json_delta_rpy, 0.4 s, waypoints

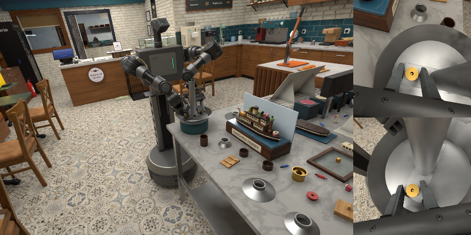R 523 3 123, -40 47 -79, 77 64 0, 33. L 518 123 122, 61 4 -79, 6 -100 0, 33. Base. Camera 1598 -412 680, -85 28 -44, 35 93 -9

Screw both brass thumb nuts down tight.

{"right": {"position": {"x": -0.7, "y": 0.6, "z": -1.2}, "rotation": {"roll": 0.0, "pitch": 0.0, "yaw": -9.0}, "grip": 0.10}, "left": {"position": {"x": -0.3, "y": -0.5, "z": -1.2}, "rotation": {"roll": 0.1, "pitch": 0.2, "yaw": -5.5}, "grip": 0.11}, "base": {"forward": -0.1, "left": 0.0, "turn_left": 0.0}}
